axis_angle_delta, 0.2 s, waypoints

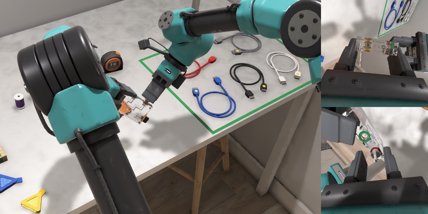R 670 28 158, -17 62 -76, 68 -48 -54, 34. L 673 108 149, 23 -73 -64, 17 -62 77, 60. Camera -127 389 990, 63 -31 -71, -36 -93 9

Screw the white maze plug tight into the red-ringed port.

right position: 0.0 0.1 -0.1; gripper: 2.4
left position: 0.0 0.0 0.0; rotation: -0.99 -0.12 0.02 0.1; gripper: 5.0
